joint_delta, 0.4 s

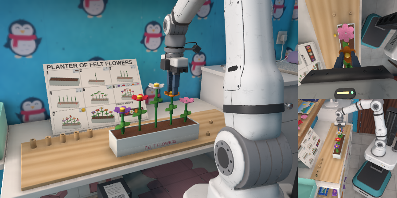R joints 77 10 111 0 59 79, 163 -434 209, 0 0 -100, -42 91 0, 23. Torso joints 395. Base. Camera 269 420 454, -2 -95 -31, -100 2 1

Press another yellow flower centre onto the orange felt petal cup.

R501495467498536515509 B500500500
